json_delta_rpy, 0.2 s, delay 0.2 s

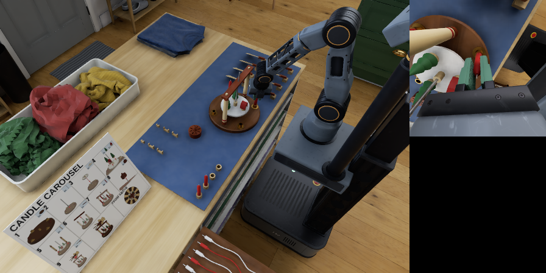R 371 -22 113, 13 -21 -97, -87 -50 0, 13. Base. Camera 66 910 1083, 32 -50 -81, -84 -54 0

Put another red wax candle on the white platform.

{"arm": {"grip": 0.26}}
